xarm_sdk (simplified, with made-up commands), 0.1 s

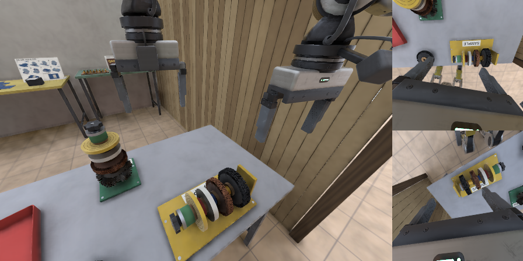R 303 -266 372, 0 0 -100, 0 100 0, 110. L 435 -15 408, 0 0 -100, 0 -100 0, 110. Base. Head -16 33. Camera 126 -24 526, 81 -23 -55, -27 -96 0
right.set_servo_cartesian([303.2, -266.5, 372.2, 179.9, 0.0, -180.0])
right.set_gripper_position(850)
left.set_servo_cartesian([435.3, -15.3, 407.8, -180.0, 0.0, 0.0])
left.set_gripper_position(850)
base.move(0.0, 0.0, 0.0)
head.move(-15.6, 33.1)

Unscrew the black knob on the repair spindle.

right.set_servo_cartesian([302.8, -266.5, 372.4, 179.9, 0.0, -180.0])
left.set_servo_cartesian([435.1, -15.3, 407.9, -180.0, -0.1, 0.0])
base.move(3.7, 0.0, 1.1)
